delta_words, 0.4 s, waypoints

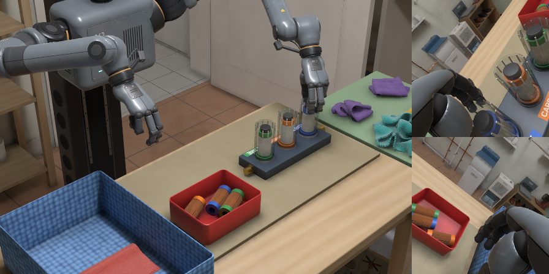R -157 912 1441, 0 100 0, 64 0 -76, 48, tips 17 14 124, 26 79 125, 6 79 125, -13 40 66. L 300 1012 1759, 1 100 0, -24 0 97, 49, tips 16 -14 124, 26 -79 125, 6 -79 125, -13 -42 57. Base. Camera 1990, 0 54 84, 100 1 0

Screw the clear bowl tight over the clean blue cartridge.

R right 0 close 1t500500500i500500500m500500500r500500499 L up 1 away 1 cw 37 tipleft 1 close 15t504462489i498522495m500521494r500500500 B500500500
